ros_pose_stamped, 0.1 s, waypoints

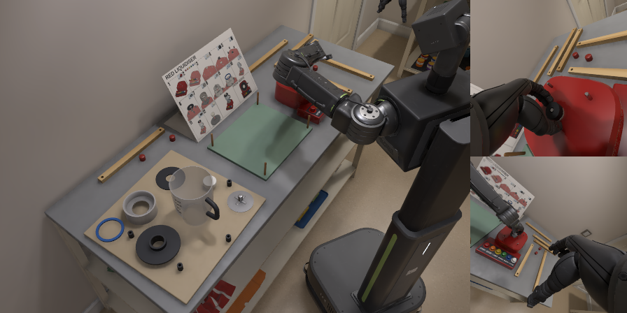R 449 -156 1286, 0 0 -100, 94 35 0, 81, tips 13 -10 103, 18 89 104, 3 90 105, -11 90 102, -24 88 86. L 643 68 960, 0 0 -100, -100 1 0, 38, tips 13 -14 105, 20 -64 106, 5 -64 105, -8 -34 54, -18 -32 49. Base. Camera -582 884 2051, 62 -26 -74, -40 -92 -1
right_pose: {position: {x: 0.4491, y: -0.1557, z: 1.2855}, orientation: {x: -0.571, y: -0.821, z: 0.000, w: 0.001}}
right_gripper: {position: 0.0806}
right_thumb: {thumb_x: 0.0125, thumb_y: -0.0104, thumb_z: 0.1033}
right_index: {index_x: 0.0177, index_y: 0.0891, index_z: 0.1042}
right_middle: {middle_x: 0.0033, middle_y: 0.0897, middle_z: 0.1053}
right_ring: {ring_x: -0.0106, ring_y: 0.0900, ring_z: 0.1022}
right_little: {little_x: -0.0237, little_y: 0.0879, little_z: 0.0857}
left_pose: {position: {x: 0.6434, y: 0.0677, z: 0.9598}, orientation: {x: 0.704, y: -0.710, z: 0.000, w: 0.000}}
left_gripper: {position: 0.0376}
left_thumb: {thumb_x: 0.0127, thumb_y: -0.0140, thumb_z: 0.1047}
left_index: {index_x: 0.0198, index_y: -0.0642, index_z: 0.1056}
left_middle: {middle_x: 0.0053, middle_y: -0.0642, middle_z: 0.1055}
left_ring: {ring_x: -0.0080, ring_y: -0.0338, ring_z: 0.0545}
left_little: {little_x: -0.0178, little_y: -0.0324, little_z: 0.0491}
base: {forward: 0.0000, left: 0.0000, turn_left: 0.000}

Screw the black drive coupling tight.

right_pose: {position: {x: 0.4491, y: -0.1550, z: 1.2856}, orientation: {x: -0.572, y: -0.820, z: -0.002, w: 0.002}}
right_thumb: {thumb_x: 0.0125, thumb_y: -0.0103, thumb_z: 0.1033}
right_index: {index_x: 0.0178, index_y: 0.0890, index_z: 0.1043}
right_ring: {ring_x: -0.0106, ring_y: 0.0899, ring_z: 0.1022}
left_pose: {position: {x: 0.6433, y: 0.0676, z: 0.9598}, orientation: {x: 0.708, y: -0.706, z: -0.001, w: 0.000}}
left_gripper: {position: 0.0378}
left_thumb: {thumb_x: 0.0128, thumb_y: -0.0140, thumb_z: 0.1047}
left_index: {index_x: 0.0198, index_y: -0.0643, index_z: 0.1046}
left_middle: {middle_x: 0.0053, middle_y: -0.0641, middle_z: 0.1055}
left_ring: {ring_x: -0.0080, ring_y: -0.0339, ring_z: 0.0546}
left_little: {little_x: -0.0176, little_y: -0.0326, little_z: 0.0485}
base: {forward: 0.0001, left: -0.0001, turn_left: -0.001}
